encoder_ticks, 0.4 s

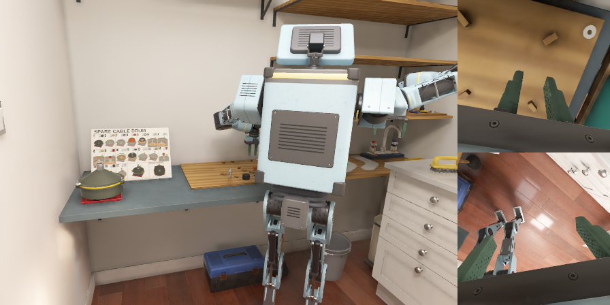R joints -20 116 29 126 108 -76 46, 326 -349 1117, 0 0 -100, 0 -100 0, 110. L joints 61 48 -63 77 64 -82 63, 508 392 881, 6 5 -100, 62 -78 0, 30. Torso joints 519. Base. Camera -1239 -135 1359, 90 36 -25, 38 -93 3
1820,3365,2376,3484,3281,1180,2573,110,2746,2594,1334,2921,2775,1110,2769,30,519,0,0,2048

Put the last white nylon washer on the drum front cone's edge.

1820,3365,2375,3483,3281,1180,2573,110,2766,2517,1307,2844,2627,1190,2803,30,519,0,0,2048
